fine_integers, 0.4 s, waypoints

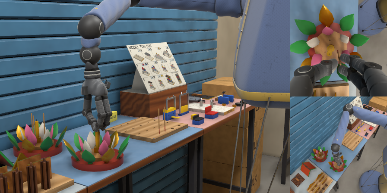R 671 44 135, -7 2 -100, -85 52 7, 2, tips 0 -13 177, 15 13 179, -15 10 177. Base. Camera 274 1370 503, 16 -97 -19, -99 -16 -1
67120,4368,13510,15080,-26991,-822,169,0,-1299,17705,1517,1255,17862,-1517,984,17714,0,0,0

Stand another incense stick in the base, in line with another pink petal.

67125,4354,13585,15081,-26992,-824,1882,0,-2154,17698,1517,1995,17860,-1517,1958,17811,5,0,-3
